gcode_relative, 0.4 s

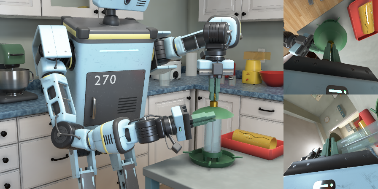R 551 118 166, 44 87 21, -32 37 -87, 5. L 512 160 221, 0 0 -100, 47 88 0, 4. Base. Camera 1385 -596 422, -86 48 -17, 48 87 0

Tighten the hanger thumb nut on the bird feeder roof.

T1 G91 G1 X0.0 Y0.0 Z0.0 A0.0 B0.0 C0.0 S0.4
T2 G91 G1 X-0.4 Y1.1 Z0.0 A-0.2 B-0.2 C-47.7 S1.5
